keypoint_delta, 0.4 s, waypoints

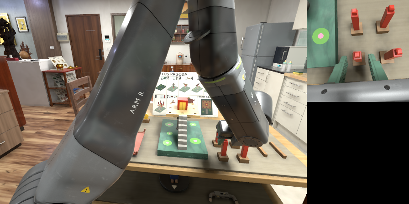R 273 340 496, 7 83 55, 99 0 -12, 40. Base. Camera 1299, 0 34 94, 100 0 0

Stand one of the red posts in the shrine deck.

R501516510501500501501500501 B500500500
